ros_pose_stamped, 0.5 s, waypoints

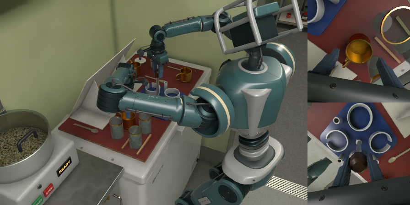R 486 19 186, -1 -1 -100, 99 -16 0, 33. L 454 238 108, 0 1 -100, -77 63 1, 80. Base. Camera -396 878 1007, 56 -53 -63, -69 -72 -1
right_pose: {position: {x: 0.4858, y: 0.0190, z: 0.1855}, orientation: {x: 0.761, y: 0.649, z: -0.004, w: 0.001}}
right_gripper: {position: 0.0328}
left_pose: {position: {x: 0.4537, y: 0.2381, z: 0.1084}, orientation: {x: -0.427, y: 0.904, z: 0.005, w: 0.000}}
left_gripper: {position: 0.0800}
base: {forward: 0.0000, left: 0.0000, turn_left: 0.000}

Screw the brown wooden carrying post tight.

right_pose: {position: {x: 0.4853, y: 0.0215, z: 0.1859}, orientation: {x: 0.676, y: 0.737, z: 0.000, w: -0.005}}
right_gripper: {position: 0.0438}
left_pose: {position: {x: 0.4534, y: 0.2382, z: 0.1085}, orientation: {x: -0.427, y: 0.904, z: 0.005, w: 0.000}}
base: {forward: -0.0001, left: -0.0002, turn_left: 0.000}
